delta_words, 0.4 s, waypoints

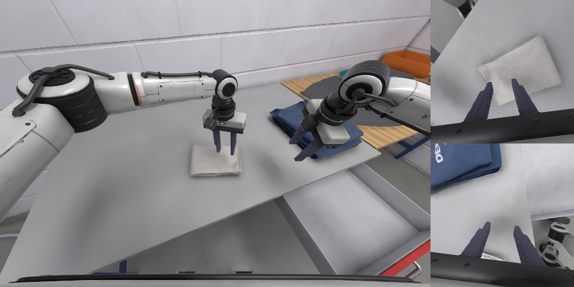R 278 379 313, 0 98 18, 1 18 -98, 55. L 40 430 354, 8 100 -1, -95 9 31, 44. Base. Head 0 48. Camera 1326, 0 74 67, 100 0 0

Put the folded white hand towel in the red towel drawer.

R left 57 down 14 tipaway 0 open 3 L left 69 up 11 near 12 tipaway 2 cw 26 tipleft 4 open 6
